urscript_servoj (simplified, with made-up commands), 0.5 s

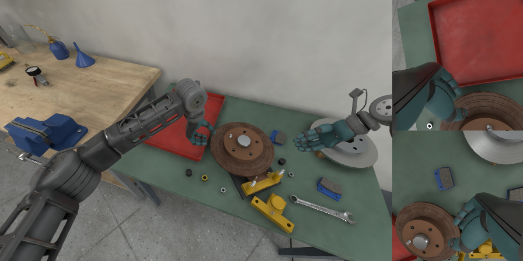R joints 65 60 -55 75 107 -91 95, 576 -333 162, -8 93 -35, 14 -33 -93, 29, tips 15 25 125, 21 69 125, 4 69 126, -12 70 122. L joints 75 15 -68 74 75 -96 152, 601 -16 122, 8 -70 -71, 9 -70 70, 29, tips 15 -25 125, 21 -69 125, 4 -69 125, -12 -69 122. Torso joints 287. Base. Camera 235 5 624, 61 4 -79, 7 -100 0
right: servoj([1.1318, 1.0430, -0.9587, 1.3132, 1.8654, -1.5891, 1.6496])
right: rq_move(179)
right: set_thumb([0.015, 0.025, 0.125])
right: set_index([0.021, 0.069, 0.125])
right: set_middle([0.004, 0.069, 0.126])
right: set_ring([-0.012, 0.070, 0.122])
left: servoj([1.3052, 0.2663, -1.1859, 1.2937, 1.3004, -1.6728, 2.6444])
left: rq_move(178)
left: set_thumb([0.015, -0.025, 0.125])
left: set_index([0.021, -0.069, 0.125])
left: set_middle([0.004, -0.069, 0.125])
left: set_ring([-0.012, -0.069, 0.122])
set_torso([0.287])
set_base([0.000, 0.000, 0.0000])

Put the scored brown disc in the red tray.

right: servoj([1.3793, 0.9084, -1.1814, 1.2390, 1.7406, -1.6688, 1.7662])
right: rq_move(178)
right: set_ring([-0.012, 0.071, 0.122])
left: set_index([0.021, -0.069, 0.126])
set_base([0.000, 0.000, 0.0001])
